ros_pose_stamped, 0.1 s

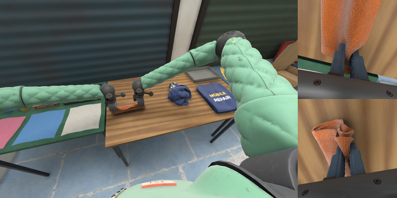R 685 -87 871, 8 0 -100, -100 0 -8, 10. L 681 101 873, 9 -1 -100, -100 0 -9, 10. Base. Head -14 46. Camera 144 -20 1507, 67 -17 -72, -25 -97 0
right_pose: {position: {x: 0.6855, y: -0.0872, z: 0.8705}, orientation: {x: -0.706, y: 0.707, z: -0.028, w: 0.030}}
right_gripper: {position: 0.0097}
left_pose: {position: {x: 0.6814, y: 0.1014, z: 0.8731}, orientation: {x: -0.707, y: 0.706, z: -0.032, w: 0.028}}
left_gripper: {position: 0.0102}
base: {forward: 0.0000, left: 0.0000, turn_left: 0.000}
head: {pan: -0.249, tilt: 0.798}

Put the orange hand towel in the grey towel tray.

right_pose: {position: {x: 0.6917, y: -0.0871, z: 0.8813}, orientation: {x: -0.706, y: 0.707, z: -0.026, w: 0.024}}
right_gripper: {position: 0.0051}
left_pose: {position: {x: 0.6876, y: 0.1014, z: 0.8828}, orientation: {x: -0.707, y: 0.706, z: -0.028, w: 0.026}}
left_gripper: {position: 0.0071}
